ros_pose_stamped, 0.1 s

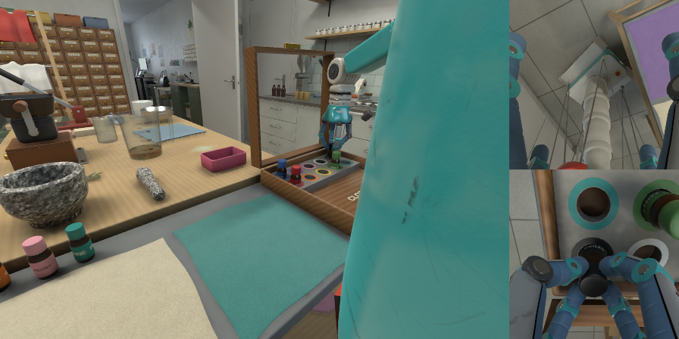R 254 -790 930, 0 1 -100, 91 42 1, 17, tips 0 -16 123, 15 0 123, 0 15 123, -16 0 123. L 323 327 1169, 0 1 -100, 100 -1 0, 126, tips 0 73 123, 73 0 123, 0 -73 123, -73 0 123. Base. Head -60 24. Camera 122 -80 1152, 46 -79 -41, -86 -51 0
right_pose: {position: {x: 0.2541, y: -0.7895, z: 0.9304}, orientation: {x: -0.538, y: -0.843, z: -0.004, w: 0.000}}
right_gripper: {position: 0.0173}
right_thumb: {thumb_x: 0.0000, thumb_y: -0.0155, thumb_z: 0.1228}
right_index: {index_x: 0.0147, index_y: 0.0000, index_z: 0.1229}
right_middle: {middle_x: 0.0000, middle_y: 0.0151, middle_z: 0.1231}
right_ring: {ring_x: -0.0160, ring_y: 0.0000, ring_z: 0.1228}
left_pose: {position: {x: 0.3228, y: 0.3274, z: 1.1686}, orientation: {x: -0.712, y: -0.702, z: -0.003, w: 0.003}}
left_gripper: {position: 0.1261}
left_thumb: {thumb_x: 0.0000, thumb_y: 0.0727, thumb_z: 0.1231}
left_index: {index_x: 0.0728, index_y: 0.0000, index_z: 0.1231}
left_middle: {middle_x: 0.0000, middle_y: -0.0728, middle_z: 0.1231}
left_ring: {ring_x: -0.0728, ring_y: 0.0000, ring_z: 0.1231}
base: {forward: 0.0000, left: 0.0000, turn_left: 0.000}
head: {pan: -1.041, tilt: 0.420}

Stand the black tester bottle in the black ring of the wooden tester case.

right_pose: {position: {x: 0.2541, y: -0.7896, z: 0.9299}, orientation: {x: -0.538, y: -0.843, z: -0.004, w: 0.000}}
right_gripper: {position: 0.0239}
right_thumb: {thumb_x: 0.0000, thumb_y: -0.0195, thumb_z: 0.1231}
right_index: {index_x: 0.0187, index_y: 0.0000, index_z: 0.1232}
right_middle: {middle_x: 0.0000, middle_y: 0.0191, middle_z: 0.1235}
right_ring: {ring_x: -0.0200, ring_y: 0.0000, ring_z: 0.1231}
left_pose: {position: {x: 0.3227, y: 0.3272, z: 1.1687}, orientation: {x: -0.712, y: -0.702, z: -0.003, w: 0.003}}
